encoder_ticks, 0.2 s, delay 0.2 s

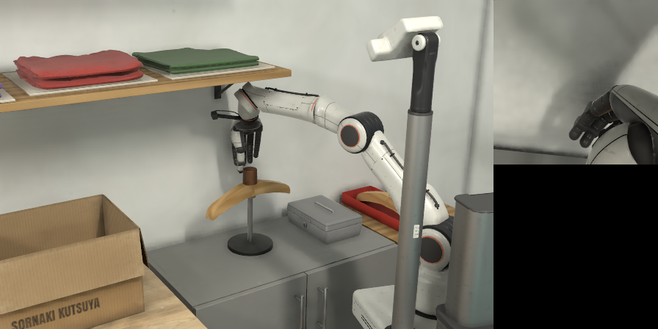R joints -33 41 50 -46 73 26, 756 373 287, -2 0 -100, 99 -12 -2, 56, tips 24 30 176, 30 108 178, 5 108 178, -18 109 173, -39 112 155. Torso joints 487. Base. Camera -1252 820 983, 92 -22 -32, -23 -97 -1
1672,2512,2618,1526,2883,2345,56,24,30,176,30,108,178,5,108,178,-18,109,173,-39,112,155,487,0,0,2048

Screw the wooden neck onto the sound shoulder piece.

1675,2523,2601,1527,2885,2336,63,15,24,176,30,107,178,5,108,178,-18,109,173,-39,112,155,487,0,0,2048
